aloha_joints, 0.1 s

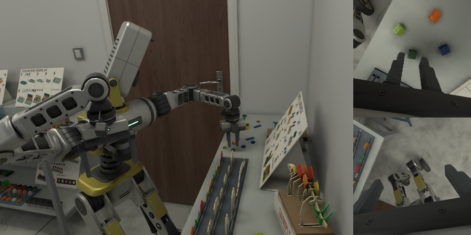R joints 137 59 -100 109 -57 110 -102, 340 -260 298, 0 0 -100, -41 -91 0, 110. L joints 112 105 -114 119 84 -91 -30, 281 457 38, 0 0 -100, 71 70 0, 27. Torso joints 322. Base. Camera 916 -630 651, -63 70 -34, 76 64 -10
[1.962, 1.835, -1.992, 2.083, 1.465, -1.583, -0.522, 0.25, 2.386, 1.025, -1.748, 1.904, -0.990, 1.920, -1.772, 1.00, 0.322, 0.000, 0.000, 0.000]

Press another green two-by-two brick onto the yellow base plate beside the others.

[1.961, 1.835, -1.993, 2.082, 1.464, -1.581, -0.526, 0.25, 2.386, 1.025, -1.748, 1.905, -0.990, 1.920, -1.772, 1.00, 0.322, 0.000, 0.000, 0.000]
